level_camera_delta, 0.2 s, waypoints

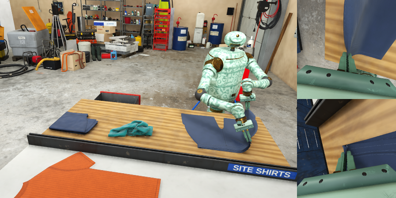R 682 791 1188, 36 82 -44, -87 47 16, 6. L 826 747 1573, 21 98 -5, -95 22 21, 3. Base. Camera 1697, 1 40 92, 100 -3 0

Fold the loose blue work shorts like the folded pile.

R494498501499500493494 L488491502500500497497 B500500500
